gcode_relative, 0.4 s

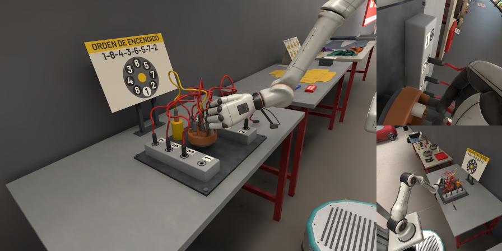R 668 472 953, 92 1 -40, 1 100 4, 1, tips 24 48 154, 26 78 156, 9 62 96, -14 58 86, -30 57 78. Base. Camera 178 1125 1328, 61 -67 -43, -76 -65 -7

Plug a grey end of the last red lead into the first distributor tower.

G91 G1 X-0.3 Y0.7 Z-2.1 A0.0 B0.0 C0.0 S0.0
M100 (thumb) -0.8 -5.0 3.3
M100 (index) -1.6 3.3 3.5
M100 (middle) 0.1 1.1 -5.3
M100 (ring) 0.3 0.8 -5.0
M100 (little) -1.3 1.9 -5.2
